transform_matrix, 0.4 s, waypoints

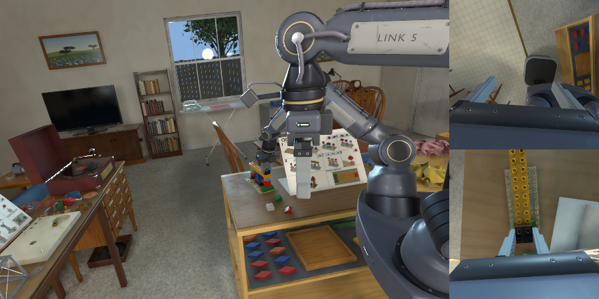R 518 -451 131, 16 -22 -96, -80 -59 0, 30. L 352 273 462, 0 0 -100, 0 -100 0, 110. Base. Camera 358 686 661, 29 -90 -33, -96 -27 -11
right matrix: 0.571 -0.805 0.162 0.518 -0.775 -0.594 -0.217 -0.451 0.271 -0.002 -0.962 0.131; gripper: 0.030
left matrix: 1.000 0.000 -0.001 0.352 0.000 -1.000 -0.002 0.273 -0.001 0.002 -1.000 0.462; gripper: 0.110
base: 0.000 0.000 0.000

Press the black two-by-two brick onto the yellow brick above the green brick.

right matrix: 0.573 -0.804 0.157 0.518 -0.775 -0.594 -0.213 -0.451 0.265 0.001 -0.964 0.130; gripper: 0.048
left matrix: 1.000 0.000 -0.001 0.353 0.000 -1.000 -0.001 0.272 -0.001 0.001 -1.000 0.462
base: 0.000 0.000 0.001
